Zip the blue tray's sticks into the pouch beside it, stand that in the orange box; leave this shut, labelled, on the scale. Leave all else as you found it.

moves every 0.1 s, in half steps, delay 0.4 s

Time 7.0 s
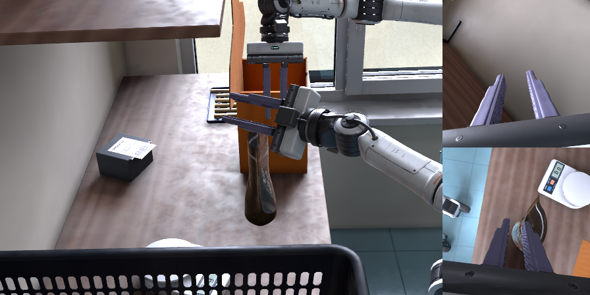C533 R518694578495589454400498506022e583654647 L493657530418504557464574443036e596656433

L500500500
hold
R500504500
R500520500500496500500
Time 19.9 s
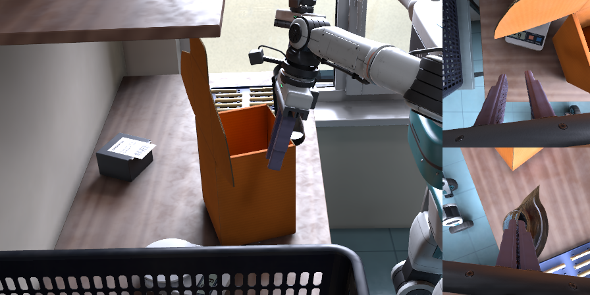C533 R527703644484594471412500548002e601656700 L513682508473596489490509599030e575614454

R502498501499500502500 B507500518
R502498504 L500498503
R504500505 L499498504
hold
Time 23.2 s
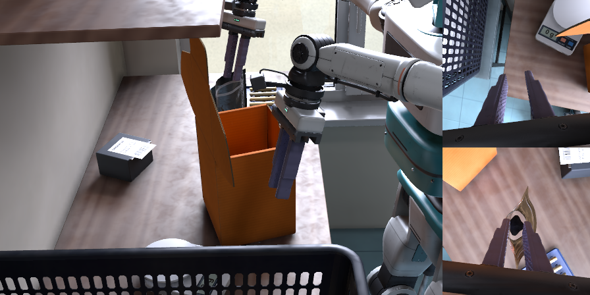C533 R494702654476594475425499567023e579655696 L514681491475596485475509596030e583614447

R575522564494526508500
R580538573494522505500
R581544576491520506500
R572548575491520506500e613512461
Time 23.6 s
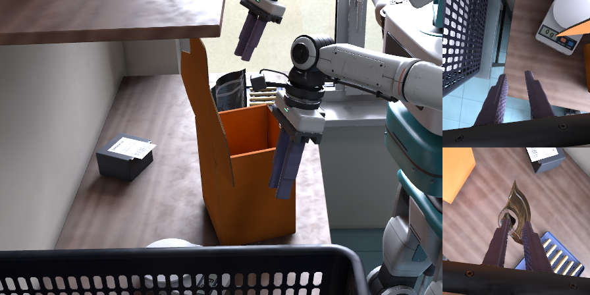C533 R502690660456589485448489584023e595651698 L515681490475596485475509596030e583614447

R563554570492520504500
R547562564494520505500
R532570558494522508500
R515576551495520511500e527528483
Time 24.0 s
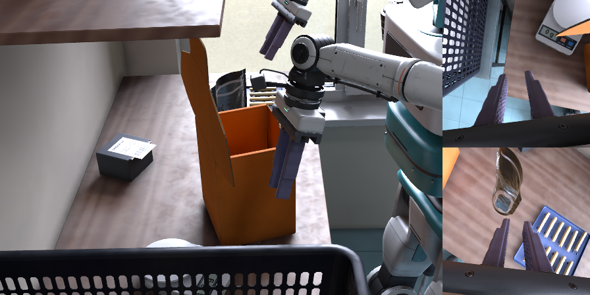C533 R520699676449585488464492593023e626649693 L515681490475596485475509596030e583614447

R500584544495520511500e510532493 Le502500501
R482592539495520511500e492532504
R469598532496520512500e478532514
R458598527496518512500e463538520
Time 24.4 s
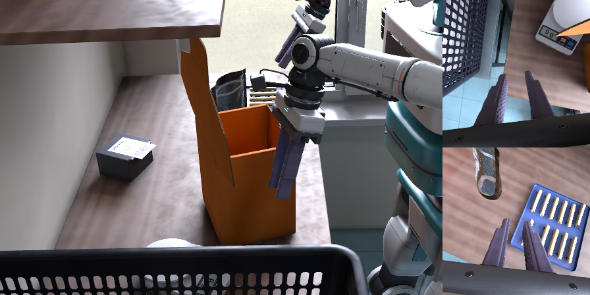C533 R529713690442581492479495598023e641653685 L515681490475596485475509596030e583614447

R458592521496518512500e458538521
R467568515497514510500e468532514
R480542510500508507500
R491520506
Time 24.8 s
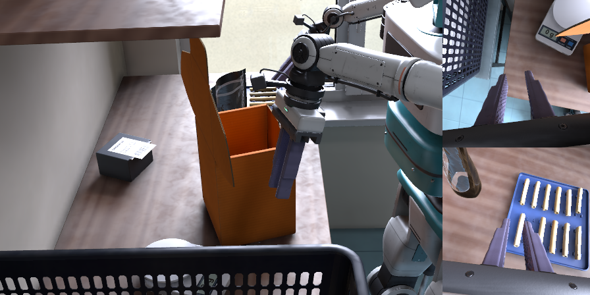C533 R525734698434575497494498600023e641661685 L515681491475596485475509596030e583614447

hold
hold
hold
hold
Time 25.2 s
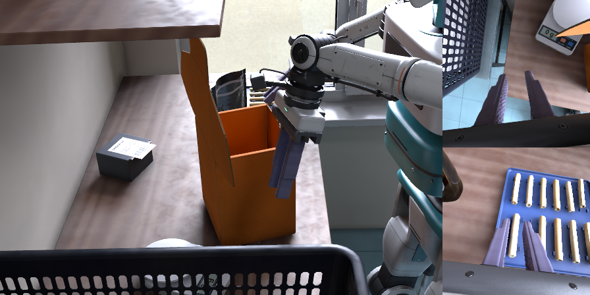C533 R518748701429570502503500600023e633668688 L515681491475596485475509596030e583614447

R504516501
R509532501500502500500
R506536502
R504534501
R503528500e492512501
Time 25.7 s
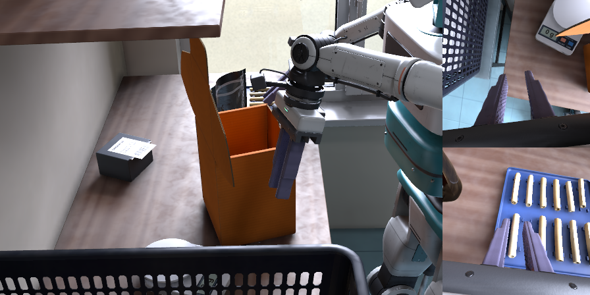C533 R519749701429571502503500600023e633668689 L515681490475596485475509596030e583614447

R500516500500500500489e496512499
R500506500
hold
R500500500
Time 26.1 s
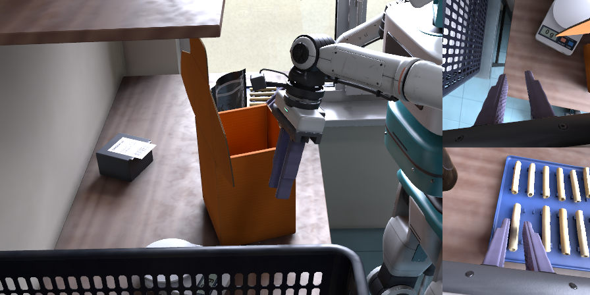C533 R520756701429571503504500600023e632670689 L515681491475596485475509596030e583614447

R500496500
R497476500
R492454504500496497500
R466458513501486491500e466476520
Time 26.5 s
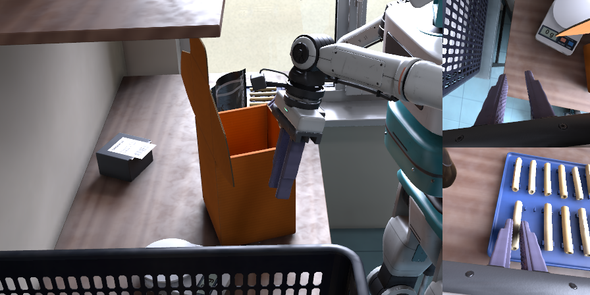C533 R520758701429571503504500600013e631672689 L515681490475596485475509596030e583614447

R433474518504474488500e426494530
R412484523505466486500e396502534
R407486519505462484500e381504527
R414472509502460487500e380492519
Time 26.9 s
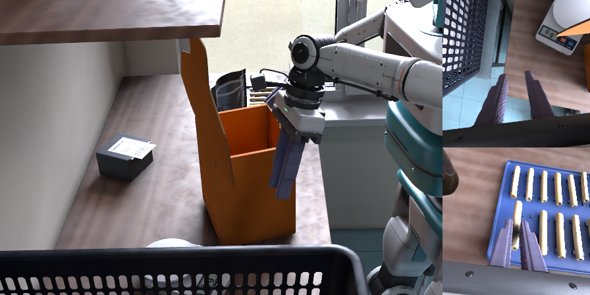C533 R518751702431572501501500600013e631669689 L515681490475596485475509596030e583614447

R428456504501462491500e390466512
R443440493499466494500e406456506
R451426482497468498500e427468499
R465410470494468501500
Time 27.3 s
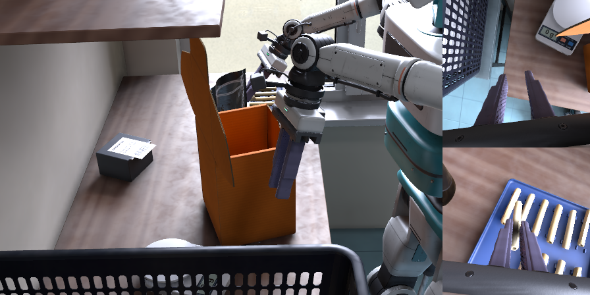C533 R499747706441579485474499597013e610669696 L514681491475596485475509596030e583614447

R475394462490470503500
R487388456490472503500
R491386451490474503500
R495396449496476499500
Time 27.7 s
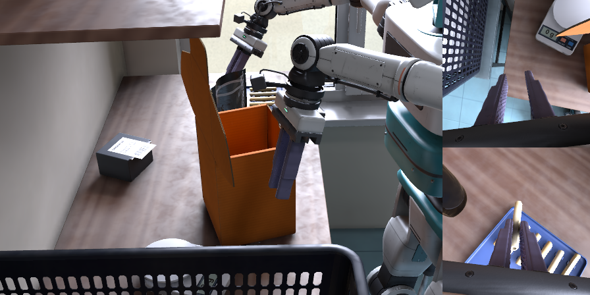C533 R486729702450580467447502584013e587660697 L514681490475596485475509596030e583614447

R498408449501478496500
R503424445510482490500
R508438444516484485500
R514454441525488479500
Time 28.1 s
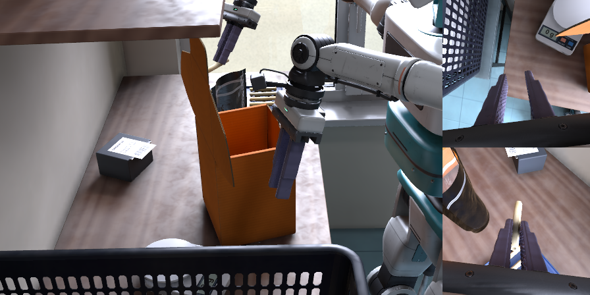C533 R483707693456577453432506573013e583657697 L515681490475596485475509596030e583614447

R516468437533492475500e465462484
R521484436541496471500e460456481
R527492438549498466500e445448470
R529498440550500465500e438444460
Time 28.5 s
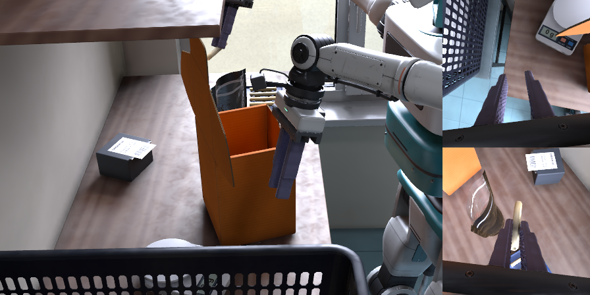C533 R485691681470585456423506564013e577653695 L515681491475596484475509596030e583614447

R527498443548500468500
R519498457535500476500
R512500474521500485500
R507500490509500494500
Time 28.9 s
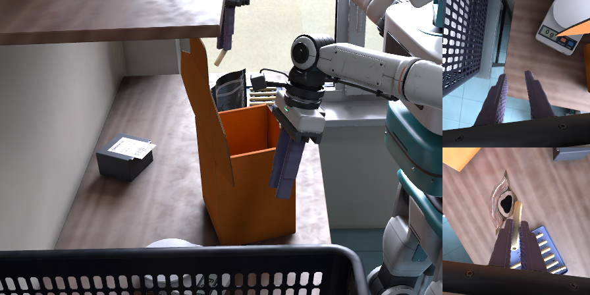C533 R490688666496600492423502564013e563640688 L515682490475596484475509596030e583614447

R502500497
R500500500498500499500
hold
hold
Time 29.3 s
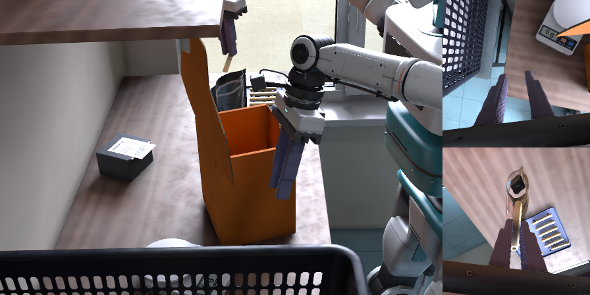C533 R494687659509599512423499564013e555634681 L514681490475596485475509596030e583614447

R500514497
R498530496
R498552496500498500500
R496572495
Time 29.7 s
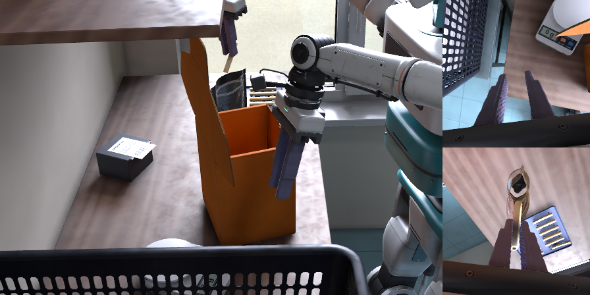C533 R494687659510599511423500564013e555634681 L514681490475596485475509596030e583614447

R496582495500498500500
R498584496500498500500
R500582500499498502500
R502578504499498502500e501520506
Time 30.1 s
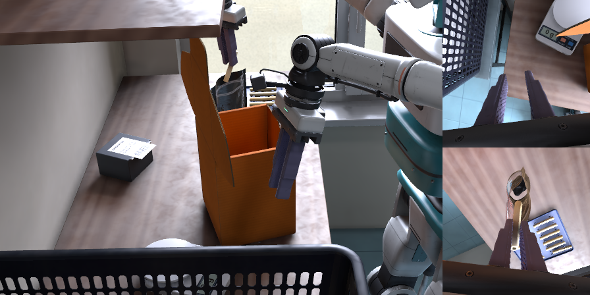C533 R493696658510599512423500563013e555636682 L515681490475596485475509596030e583614447

R505574506e502512504
R505566506e502514504
R505548504
R503530502500500500504
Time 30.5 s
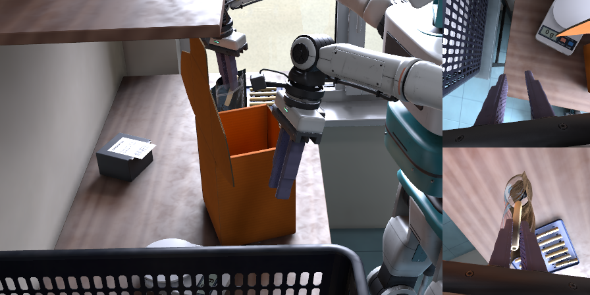C533 R493715658509599512422500562013e554642683 L515681490475596485475509596030e583614447

R502514501
R500500500
R498484499
R495464496
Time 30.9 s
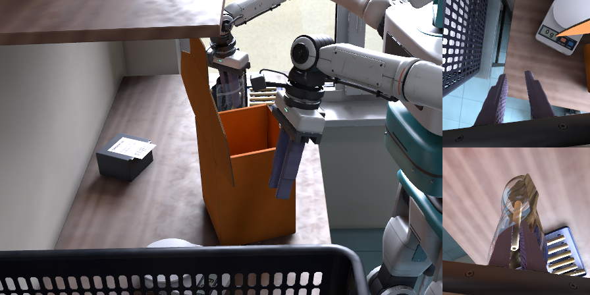C533 R494728659510599512422500562013e554645683 L515681491475596485475509596030e583614447

R493432493
R491404489
R491388486
R493388493499502502506
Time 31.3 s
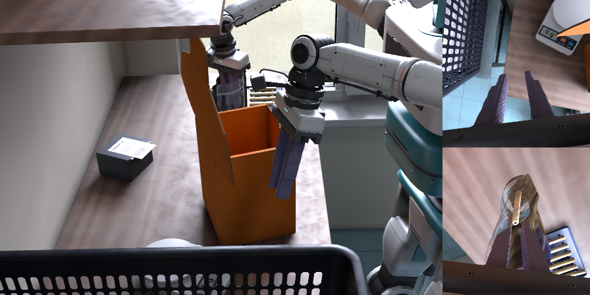C533 R494726659509599512422500562017e554645683 L515681491475596485475509596030e583614447

R507410525494514515500
R525438560490530530500
R540470588487538538500
R541496597485540541500
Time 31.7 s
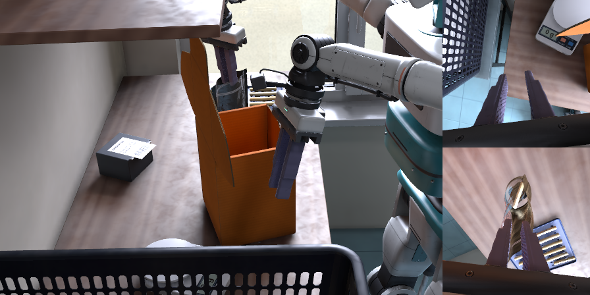C533 R492704656509599511422500562017e553640682 L515681490475596485475509596030e583614447

R539526593483538540500
R537552589485536538500e627624516
R535574585487534535500e622624492
R534586579486532532500e616614473
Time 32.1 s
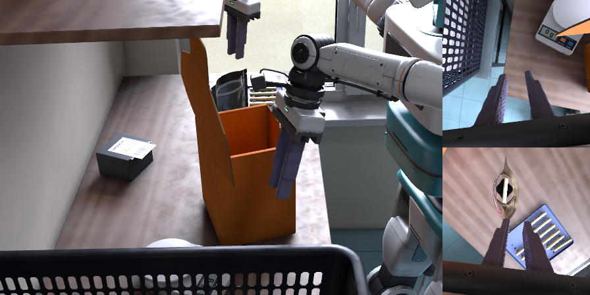C533 R498693671486599504439489579023e570646692 L515681491475596485475509596030e583614447

R533594574486530529500e607600459
R534598569486528527500e595590448
R530602564487524525500e582576441
R528606557485522524500e575542451
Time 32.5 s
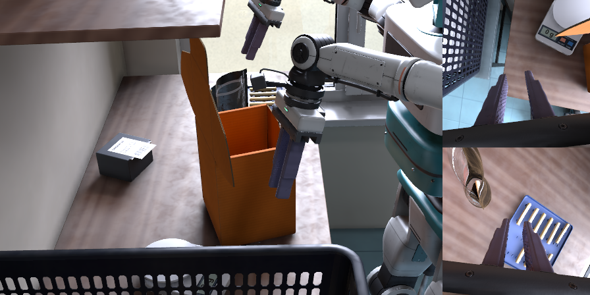C533 R506705690458591500467485593023e599673696 L515681491475596485475509596030e583614447

R526604553486520522500e570504469
R527594552488520521500e556484484
R521570540491516516500e535482493
R514542525495510511500e517488497
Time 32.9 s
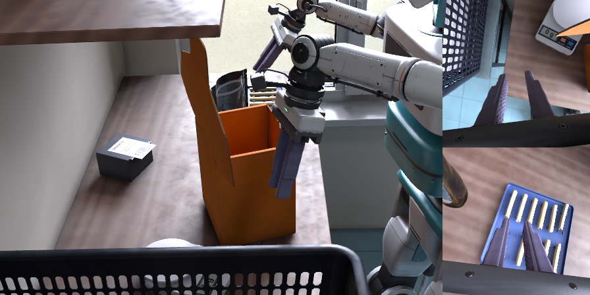C533 R513727705440580500489491599023e620693685 L515681491475596485475509596030e584614447

R506520512e506494499
R502506504
hold
hold
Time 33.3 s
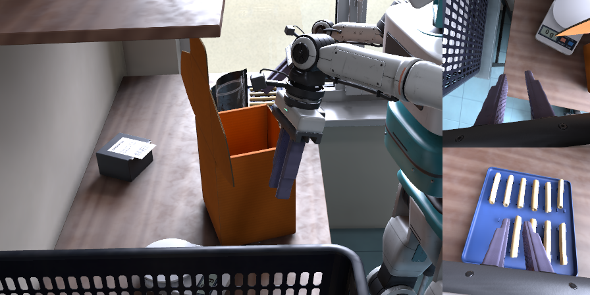C533 R518746715430571502502499600023e632692680 L515681491475596485475509596030e583614447

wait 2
R501516498e499492504
R503534500e499486509
R503542500e496484512
R503540500e495488511
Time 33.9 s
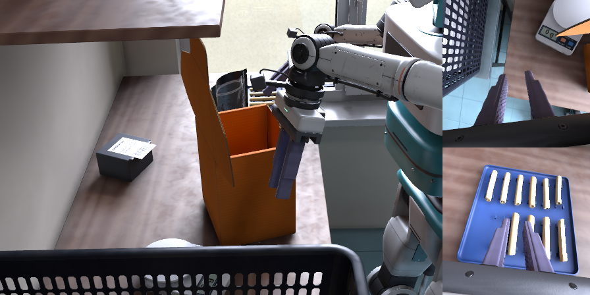C533 R518747716429571503503500600023e633691680 L515681491475596485475509596030e583614447

R502528501e494496505
R502518501500500500489
hold
hold
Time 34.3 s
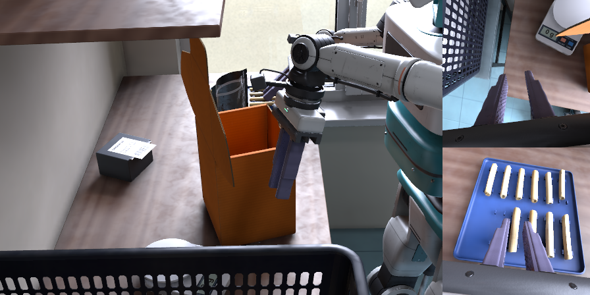C533 R519753715429571502503500600023e632689682 L515682491475596485475509596030e583614447

hold
R500496500
R500476500
R494454501500498497500
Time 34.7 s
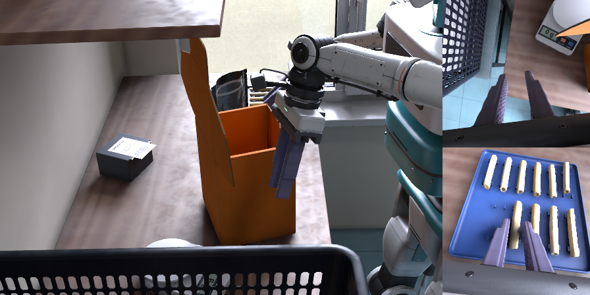C533 R519758715429570502503500600019e632688682 L515681491475596485475509596030e583614447

R471450506497488490500
R443456510495476484500e419470547
R426460510495468479500e385462553
R421458507496466475500e368450545
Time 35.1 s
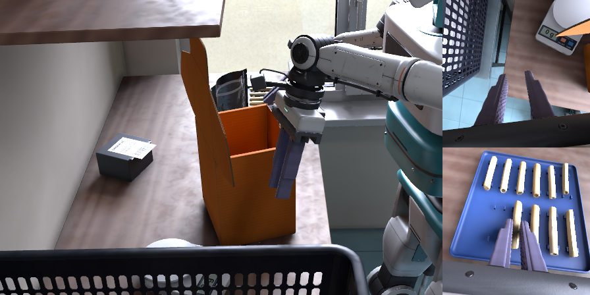C533 R519755715429571503503500600013e632687683 L515681491475596485475509596030e583614447

R430444498498470479500
R441428489501474486500
R458416477504478491500
R469404468506482495500
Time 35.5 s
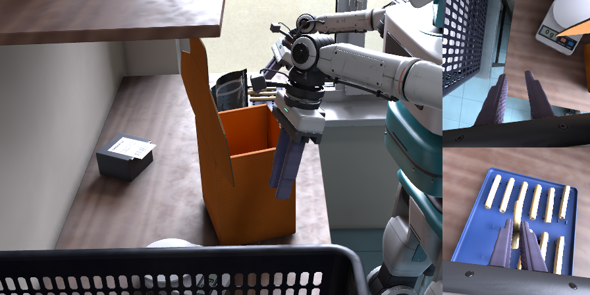C533 R508745717438578489487504599013e617679692 L515681491475596485475509596030e583614447

R478398462507486497500e480486500
R482394460507488500500
R483398455508486499500
R486408448510484493500
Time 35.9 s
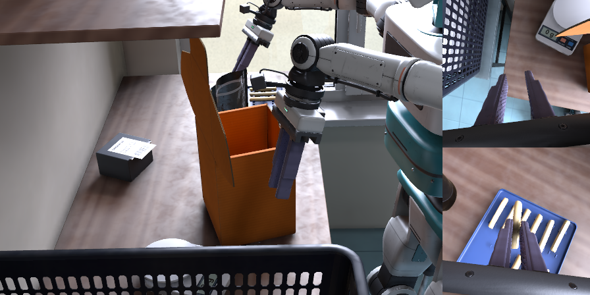C533 R495730715452585478467506594013e595667697 L514681491475596485475509596030e583614447

R490420439514482488500
R497434433516482485500
R501446427517480480500
R506458418520476475500
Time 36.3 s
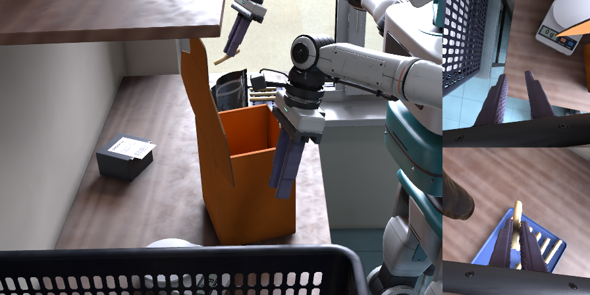C533 R491707706455587478457501590013e590663697 L515681491475596485475509596030e583614447

R510474408525474469500
R513484403527474466500
R516492400529474464500e421436455
R517498406527476466500e424438448
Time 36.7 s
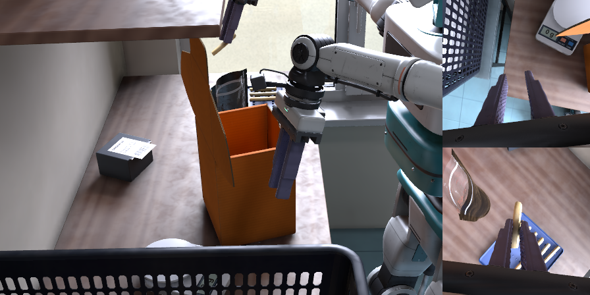C533 R490690689472595484443496582013e577651695 L515681491475596484475509596030e583614447

R512500432520482475500e443458456
R509502460512488484500
R506500482503494492500
R501500496
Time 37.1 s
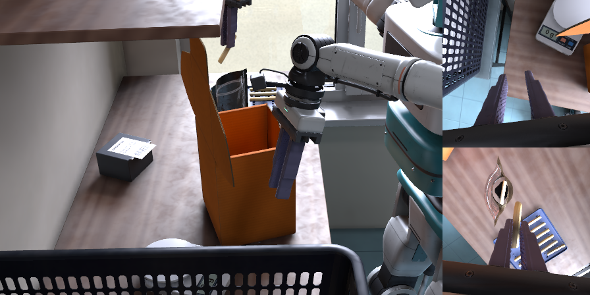C533 R493687667499600503427497568013e560638686 L515681491475596484475509596030e583614447

hold
R500500500500500500500
R500502500
R498514499
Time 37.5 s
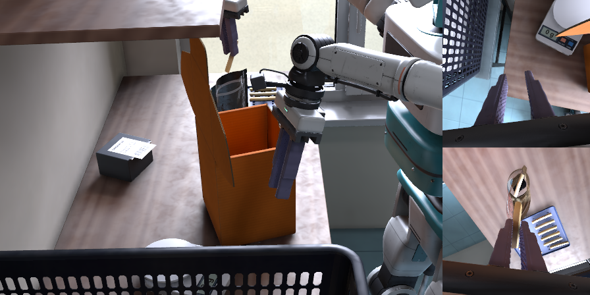C533 R494687659509599512421500562013e555635682 L514681491475596485475509596030e583614447

R498528499
R497552498500502500500
R495572494
R495582494500502500500
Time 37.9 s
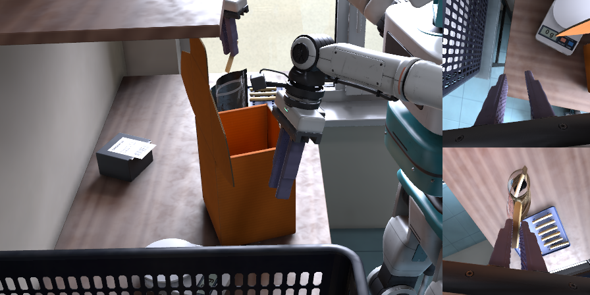C533 R494687659509599512421500562013e555635682 L515681490475596485475509596030e583614447

R497584498
R500584500499502502500e499520504
R503580502e504514505
R504574505e504516505
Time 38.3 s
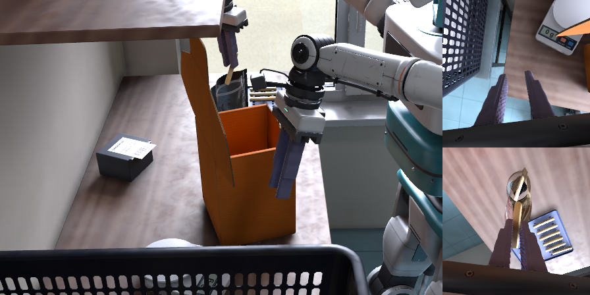C533 R493698658509599512422500563013e555638682 L515681491475596485475509596030e583614447

R505566506e499524504
R505550506e502514504
R502532504500500500504e503506502
hold
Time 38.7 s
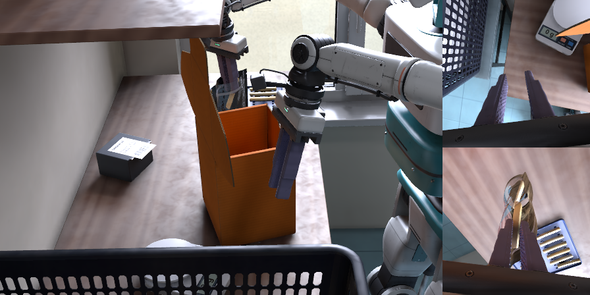C533 R493717658510599512423500563013e554643683 L515681491475596485475509596030e583614447

R500500500
R498484499
R498466496
R494436491
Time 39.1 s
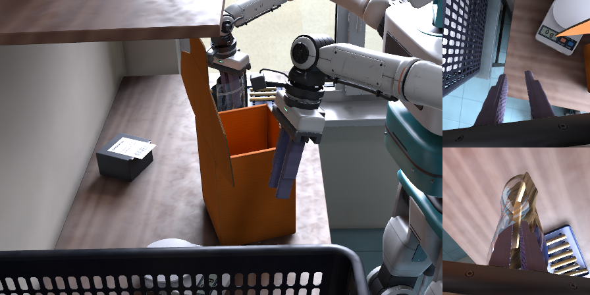C533 R494728659509599512423500563013e554646684 L515681491475596485475509596030e583614447

R491410489
R489394487
R490390490500502503506
R488396499502512514500
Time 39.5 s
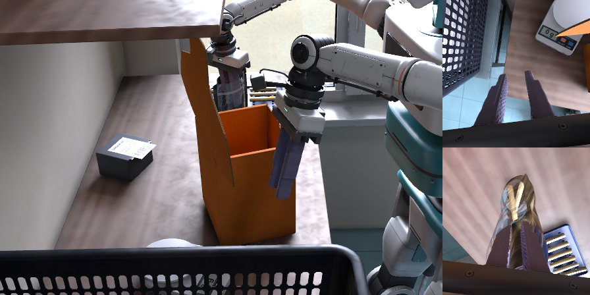C533 R494725659509599512423500563017e554645684 L515681491475596485475509596030e583614447

R489408512504524525500e526474512
R489434529504530532500
R491462540503532537500
R491490550500530534500
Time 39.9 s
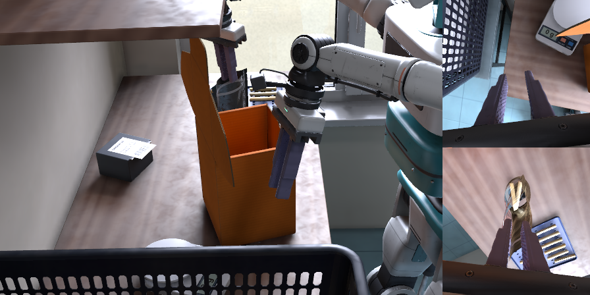C533 R492702657508599511423499564017e554640682 L514681490475596485475509596030e583614447

R492512559496528529500
R495540568491524526500
R496562576486518522500
R497578582484516518500
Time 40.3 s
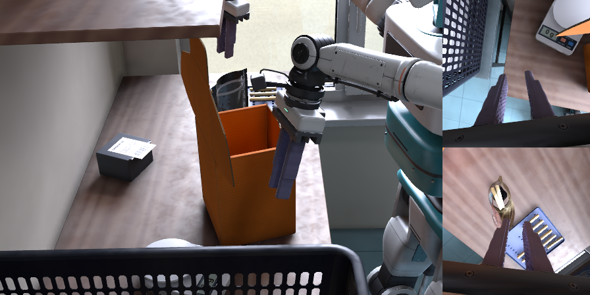C533 R489687662487598514441481578023e562638687 L515681490475596485475509596030e583614447

R497586582484514518500
R501588580484514518500
R508584580483514520500e568558505
R516582576483514520500e574560500
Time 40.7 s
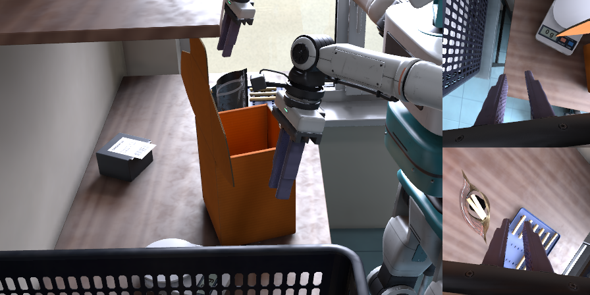C533 R488695677470595512461476589023e576651695 L515681490475596485475509596030e583614447

R525578570486514519500e571556495
R539574568488516521500e575556488
R550570564488516521500e581558480
R564568559488516521500e584562470
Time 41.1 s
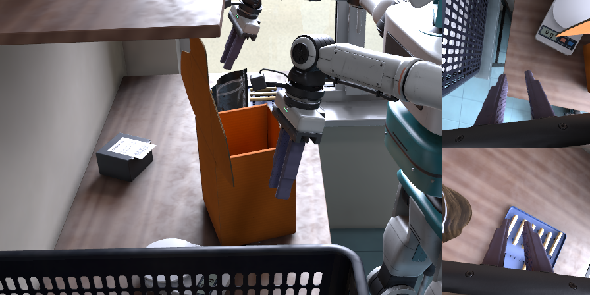C533 R489714695458591504474484595023e592664697 L514681490475596485475509596030e583614447

R572564555489516522500e585564461
R578558549490514520500e580560454
R577550544491514519500e570552452
R559536531495512514500
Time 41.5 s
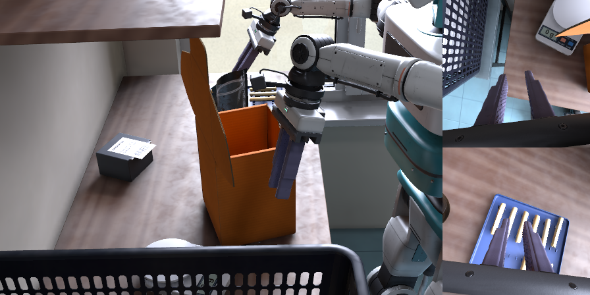C533 R497731711445583500488491599023e608676695 L515681490475596485475509596030e583614447

R539524518497508508500
R517510510e512500494
Re503494502
R500500500500500500500
